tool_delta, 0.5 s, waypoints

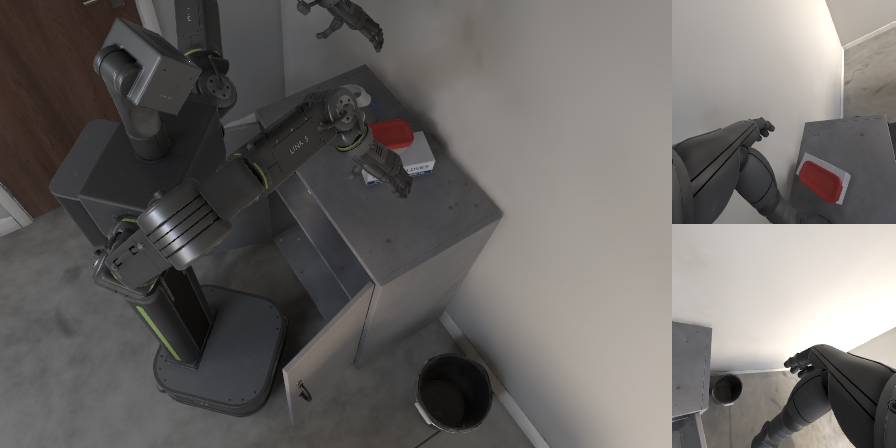R 115 792 559, 0 100 0, 98 0 -22, 81, tips 13 -10 103, 18 89 104, 3 90 105, -11 90 102, -24 88 86. L 66 831 966, 0 100 0, -97 0 23, 81, tips 12 31 89, 18 -110 90, 3 -111 91, -11 -111 87, -26 -104 71. Camera 2223, 4 86 51, 100 -5 0

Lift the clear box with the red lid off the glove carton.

R500501500500500500500 L485413556498479561500t501500499i500500500m500501501r500500500l499499498
